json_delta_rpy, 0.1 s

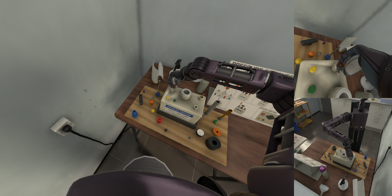R 532 -85 194, -1 0 -100, 85 52 0, 15, tips 13 24 104, 20 51 106, 5 52 105, -8 36 47, -18 35 43. Base. Camera 124 7 606, 59 8 -80, 12 -99 0

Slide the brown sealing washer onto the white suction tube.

{"arm": {"position": {"x": 0.3, "y": 0.0, "z": -0.3}, "grip": 0.01}}
